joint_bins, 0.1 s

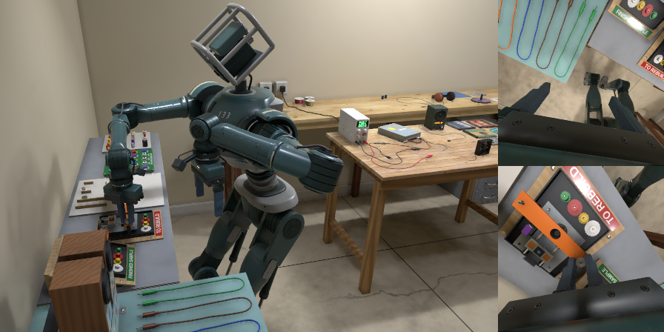R joints 88 12 -97 87 -91 82 30, 449 9 75, -1 0 -100, -71 70 1, 18. L joints 127 79 -105 137 -69 100 -122, 284 289 232, 0 0 -100, 0 -100 0, 110. Torso joints 384. Base. Camera 647 1144 755, -45 -79 -41, -87 49 0

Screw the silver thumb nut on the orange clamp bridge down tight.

128 128 129 128 128 129 170 33 128 128 128 128 128 128 128 255 128 128 128 128
